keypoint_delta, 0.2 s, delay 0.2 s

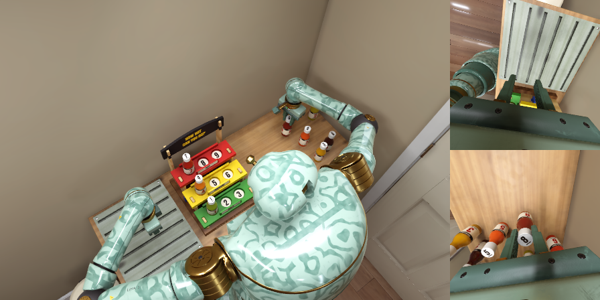R 264 1286 880, 0 100 0, -70 0 72, 27. L -259 1184 377, 1 100 0, -56 1 83, 39. Base. Camera 2168, -1 87 49, 100 1 0

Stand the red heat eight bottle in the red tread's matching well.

R460453476478500516524500484 L500500499 B500500500
